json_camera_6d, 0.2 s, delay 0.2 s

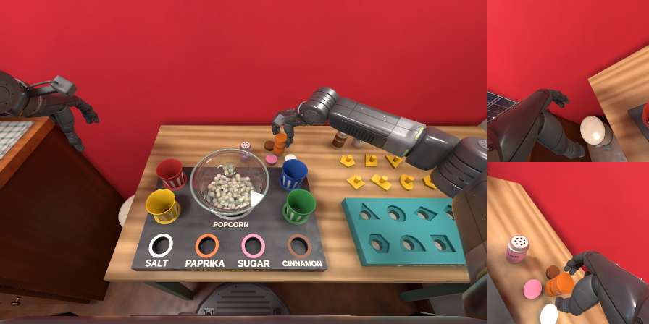R 134 -86 713, 0 62 78, -40 -72 57, 53, tips 15 13 125, 24 80 125, 7 81 126, -10 40 66, -22 39 60. L -399 -77 522, 0 62 78, 17 77 -61, 86, tips 15 3 125, 24 -98 125, 6 -97 125, -10 -40 66, -21 -39 59. Base. Head 0 52. Camera 1472, 0 -62 -79
{"right": {"position": [0.134, -0.086, 0.713], "rotation": [-0.916, 0.315, -0.249, -0.401, -0.716, 0.571], "gripper": 0.053, "thumb": [0.015, 0.013, 0.125], "index": [0.024, 0.080, 0.125], "middle": [0.007, 0.081, 0.126], "ring": [-0.010, 0.040, 0.066], "little": [-0.022, 0.039, 0.060]}, "left": {"position": [-0.399, -0.077, 0.522], "rotation": [0.985, -0.136, 0.104, 0.171, 0.771, -0.613], "gripper": 0.086, "thumb": [0.015, 0.003, 0.125], "index": [0.024, -0.098, 0.125], "middle": [0.006, -0.097, 0.125], "ring": [-0.010, -0.040, 0.066], "little": [-0.021, -0.039, 0.059]}, "base": [0.000, 0.000, 0.000], "head": [0.000, 0.901]}

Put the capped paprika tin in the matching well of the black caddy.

{"right": {"position": [0.134, -0.086, 0.713], "rotation": [-0.916, 0.315, -0.248, -0.401, -0.716, 0.571], "gripper": 0.040, "thumb": [0.015, 0.019, 0.125], "index": [0.024, 0.073, 0.126], "middle": [0.007, 0.072, 0.126], "ring": [-0.010, 0.040, 0.066], "little": [-0.021, 0.039, 0.060]}, "left": {"position": [-0.399, -0.077, 0.522], "rotation": [0.985, -0.136, 0.104, 0.171, 0.772, -0.613], "gripper": 0.085, "thumb": [0.014, 0.003, 0.124], "index": [0.024, -0.097, 0.125], "middle": [0.006, -0.097, 0.125], "ring": [-0.010, -0.040, 0.066], "little": [-0.021, -0.039, 0.059]}, "base": [0.000, 0.000, 0.000], "head": [0.000, 0.900]}
